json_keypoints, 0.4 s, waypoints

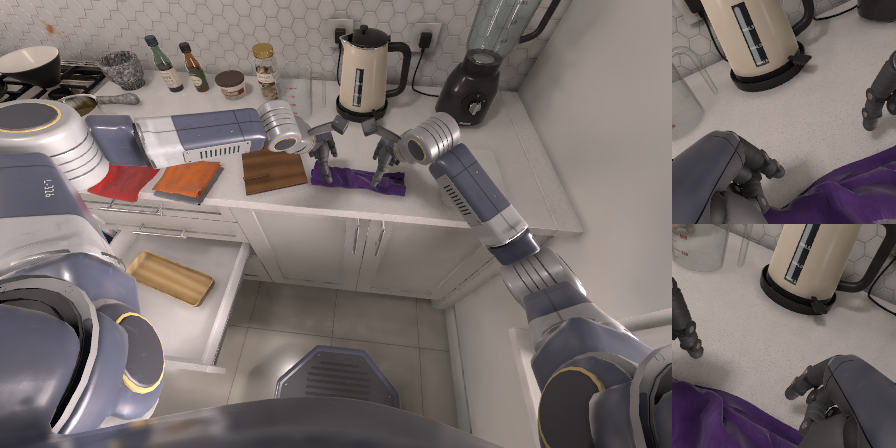R 590 -48 492, 1 30 -95, 100 -3 0, 57, tips 15 -3 125, 15 95 126, 6 44 74, -10 40 66, -21 39 60. L 593 67 492, -1 -30 -95, -100 4 -1, 55, tips 15 2 124, 15 -93 127, 6 -43 74, -10 -40 66, -22 -39 59. Base. Head 6 57. Camera 104 7 972, 54 5 -84, 10 -100 0
{"right": {"points": [588.1, -84.0, 606.7, 551.3, -47.0, 492.0, 628.3, -49.4, 492.3], "thumb": [15.5, -2.6, 124.9], "index": [15.2, 95.1, 125.5], "middle": [5.8, 43.8, 74.3], "ring": [-9.7, 40.2, 65.7], "little": [-21.3, 39.0, 59.5]}, "left": {"points": [593.4, 102.3, 606.7, 555.2, 67.9, 492.0, 630.3, 65.1, 492.4], "thumb": [15.0, 2.0, 124.0], "index": [15.4, -92.8, 127.3], "middle": [6.0, -43.5, 74.1], "ring": [-9.8, -40.3, 65.9], "little": [-21.6, -39.1, 59.5]}, "base": [0.0, 0.0, 0.000], "head": [0.098, 0.999]}

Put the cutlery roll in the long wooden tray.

{"right": {"points": [589.7, -83.8, 604.6, 558.1, -46.9, 489.9, 625.4, -49.0, 490.4], "thumb": [15.4, 2.0, 125.6], "index": [15.2, 90.0, 126.1], "middle": [5.8, 43.8, 73.4], "ring": [-9.7, 40.3, 65.8], "little": [-21.0, 39.8, 59.0]}, "left": {"points": [595.5, 100.5, 604.7, 564.2, 65.8, 490.0, 625.8, 63.7, 490.4], "thumb": [15.4, -5.5, 125.1], "index": [15.4, -91.9, 127.3], "middle": [6.0, -43.5, 72.7], "ring": [-9.8, -40.3, 64.9], "little": [-21.4, -39.5, 58.9]}, "base": [0.1, -0.2, 0.000]}
